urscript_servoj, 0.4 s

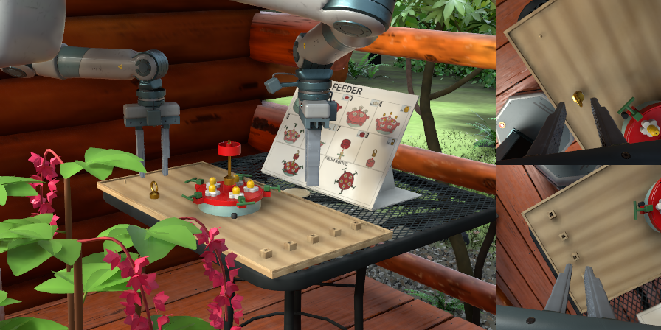R joints 53 75 -78 115 -110 72 -80, 449 -461 879, 1 0 -100, 85 52 1, 22. L joints 54 15 -83 95 -125 90 123, 514 -8 812, 0 0 -100, 71 -70 0, 44. Torso joints 818. Camera -816 -1031 1292, 84 48 -27, 50 -87 0
servoj([0.9215, 1.3132, -1.3658, 2.0016, -1.9149, 1.2518, -1.3922]) # right
rq_move(211) # right
servoj([0.9439, 0.2615, -1.4440, 1.6647, -2.1768, 1.5704, 2.1528]) # left
rq_move(167) # left
set_torso([0.818])

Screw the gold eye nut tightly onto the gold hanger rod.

servoj([0.9179, 0.2523, -1.4561, 1.6157, -2.2018, 1.5335, 2.1373]) # left
